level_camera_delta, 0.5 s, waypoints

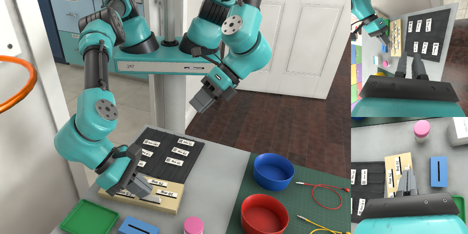R -76 514 422, 71 68 -19, -26 0 -97, 0. L 59 401 609, -68 69 -24, 35 60 72, 15. Camera 1332, 0 59 81, 100 0 0

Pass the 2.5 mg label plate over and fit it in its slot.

R500503500500501501499 L500500500501500500500
